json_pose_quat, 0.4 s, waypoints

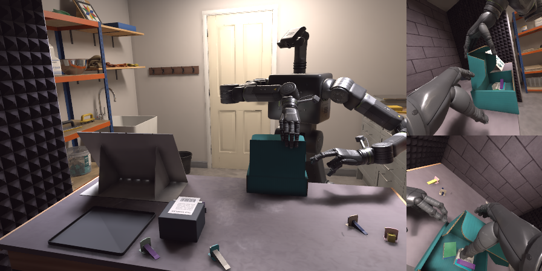R 425 190 1105, 12 7 -99, 87 48 14, 96, tips 16 -12 123, 21 106 124, 4 106 125, -13 107 122, -28 105 102. L 362 283 1004, 30 -68 -67, -71 30 -63, 96, tips 15 12 123, 24 -106 124, 6 -106 126, -10 -40 66, -21 -40 59. Base. Camera 1439 664 1414, -70 -67 -24, -68 73 -4
{"right": {"position": [0.425, 0.190, 1.105], "rotation": [0.036, 0.506, 0.860, 0.060], "gripper": 0.096, "thumb": [0.016, -0.012, 0.123], "index": [0.021, 0.106, 0.124], "middle": [0.004, 0.106, 0.125], "ring": [-0.013, 0.107, 0.122], "little": [-0.028, 0.105, 0.102]}, "left": {"position": [0.362, 0.283, 1.004], "rotation": [0.028, 0.429, -0.806, 0.407], "gripper": 0.096, "thumb": [0.015, 0.012, 0.123], "index": [0.024, -0.106, 0.124], "middle": [0.006, -0.106, 0.126], "ring": [-0.010, -0.040, 0.066], "little": [-0.021, -0.040, 0.059]}, "base": [0.000, 0.000, 0.000]}

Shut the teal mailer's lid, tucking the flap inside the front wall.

{"right": {"ring": [-0.013, 0.107, 0.121], "little": [-0.028, 0.104, 0.102]}, "left": {"position": [0.347, 0.267, 1.005], "rotation": [0.027, 0.505, -0.702, 0.501]}}
